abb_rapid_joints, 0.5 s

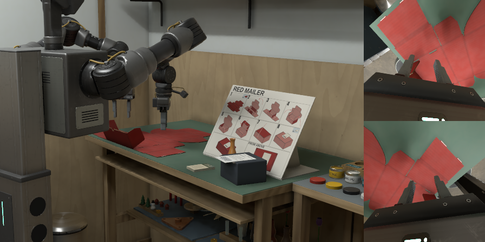R joints 113 7 -118 96 -63 20 51, 525 -77 97, -1 0 -100, -80 -60 0, 50. L joints 115 21 -128 90 -61 24 8, 583 223 99, -1 -1 -100, 52 -85 0, 51. Torso joints 711. Base. Camera -1099 -1497 530, 76 62 -19, 63 -77 0
T_ROB_R: MoveAbsJ [112.7,7.2,-118.1,96.1,-62.6,20.1,51.1], vmax, fine, tool0;
T_ROB_R: g_MoveTo 49.7;
T_ROB_L: MoveAbsJ [114.7,20.9,-128.1,89.5,-61.0,23.7,8.4], vmax, fine, tool0;
T_ROB_L: g_MoveTo 50.5;
Set_torso [710.6];
Set_base [0.0,0.0,0.0];

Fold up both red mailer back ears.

T_ROB_R: MoveAbsJ [104.3,7.5,-128.2,81.9,-51.8,18.8,-2.7], vmax, fine, tool0;
T_ROB_L: MoveAbsJ [100.6,14.8,-129.8,62.8,-57.6,27.9,-48.0], vmax, fine, tool0;
Set_base [-0.2,0.0,0.0];
